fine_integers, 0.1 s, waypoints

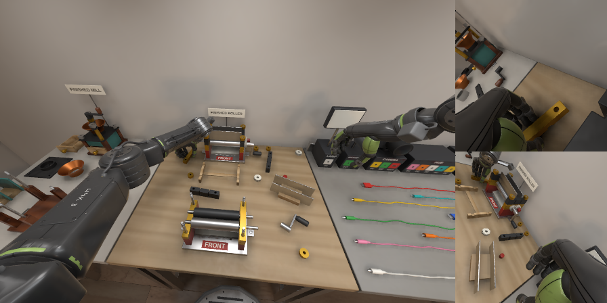R 455 -307 234, 0 0 -100, 87 50 0, 39, tips 15 20 125, 21 74 125, 4 74 125, -13 75 122, -28 77 109. L 656 237 18, 0 1 -100, -35 -94 0, 25, tips 15 -27 124, 21 -67 125, 4 -67 126, -13 -68 122, -28 -70 110. Base. Camera 107 5 551, 74 6 -67, 8 -100 0
45515,-30700,23363,15703,27209,84,3923,1514,1978,12459,2086,7416,12544,391,7387,12524,-1268,7455,12200,-2754,7673,10890,65619,23662,1791,-30871,5542,51,2528,1522,-2692,12437,2069,-6708,12531,428,-6732,12554,-1261,-6766,12190,-2789,-6956,10971,0,0,0

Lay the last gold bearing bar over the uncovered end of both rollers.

45518,-30649,23376,15693,27261,18,4018,1546,1962,12458,2063,7399,12529,393,7391,12521,-1267,7441,12198,-2881,7665,10965,65615,23675,1815,-30824,5718,-43,1261,1527,-3347,12438,2070,-5956,12538,428,-5861,12556,-1262,-5847,12193,-2741,-6037,10873,-3,-5,0
